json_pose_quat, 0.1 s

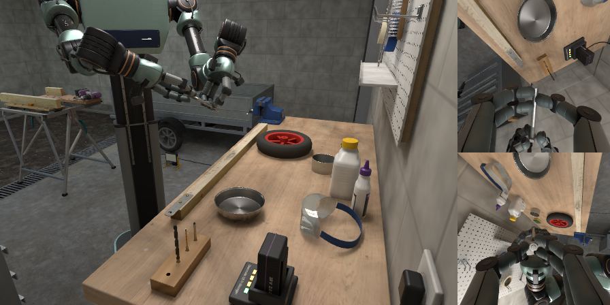R 643 83 1233, -8 86 -51, -91 -28 -32, 9, tips 0 -16 145, 12 9 147, -12 10 147. L 637 152 1186, 40 -43 -81, 91 28 30, 0, tips 0 11 129, 12 -6 130, -12 -7 130. Camera 1409 -112 1390, -86 35 -38, 38 93 0
{"right": {"position": [0.643, 0.083, 1.233], "rotation": [0.399, -0.741, 0.451, 0.297], "gripper": 0.009, "thumb": [0.000, -0.016, 0.145], "index": [0.012, 0.009, 0.147], "middle": [-0.012, 0.010, 0.147]}, "left": {"position": [0.637, 0.152, 1.186], "rotation": [0.303, 0.600, 0.739, -0.044], "gripper": 0.000, "thumb": [0.000, 0.011, 0.129], "index": [0.012, -0.006, 0.130], "middle": [-0.012, -0.007, 0.130]}}

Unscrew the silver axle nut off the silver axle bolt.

{"right": {"position": [0.644, 0.083, 1.234], "rotation": [0.398, -0.745, 0.446, 0.296], "gripper": 0.004, "index": [0.012, 0.006, 0.146], "middle": [-0.012, 0.005, 0.147]}, "left": {"thumb": [0.000, -0.003, 0.119], "index": [0.012, 0.006, 0.121], "middle": [-0.012, 0.006, 0.120]}}
